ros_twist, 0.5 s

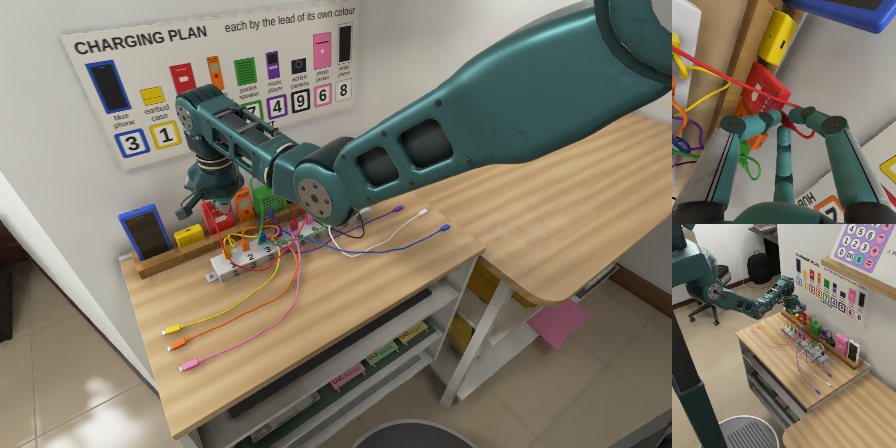R 656 161 130, 65 1 -76, 76 0 65, 12, tips 0 -13 152, 13 8 153, -13 7 153. Base. Camera 10 283 592, 61 -42 -67, -55 -83 1

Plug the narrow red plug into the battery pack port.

twist: {linear: {x: 0.000, y: 0.000, z: 0.000}, angular: {x: 0.00, y: 0.00, z: 0.00}}
gripper: {position: 0.008}
thumb: {thumb_x: 0.000, thumb_y: 0.000, thumb_z: 0.000}
index: {index_x: -0.004, index_y: -0.002, index_z: -0.003}
middle: {middle_x: 0.000, middle_y: 0.000, middle_z: 0.000}
cmd_vel: {linear: {x: 0.000, y: 0.000}, angular: {z: 0.000}}
